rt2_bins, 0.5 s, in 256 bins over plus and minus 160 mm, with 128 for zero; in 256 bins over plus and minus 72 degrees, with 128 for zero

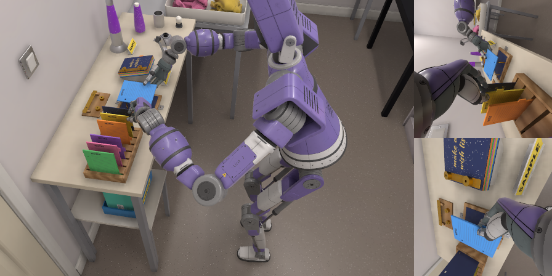R 600 -213 933, 50 84 -21, 15 -33 -93, 0, tips 16 39 124, 21 53 126, 4 51 125, -12 48 122. L 578 55 1014, 74 -15 -66, 11 99 -9, 13, tips 14 -32 125, 23 -61 125, 6 -61 125, -10 -40 66. Base. Camera 183 949 2012, 8 -64 -77, -99 -14 2

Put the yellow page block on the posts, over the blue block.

0 128 128 118 125 130 129 255 128 128 128 128 128 128 128 128 128 128 128 128 142 124 116 128 128 128 251 129 123 129 128 131 128 128 132 128 128 128 128 128 128 128
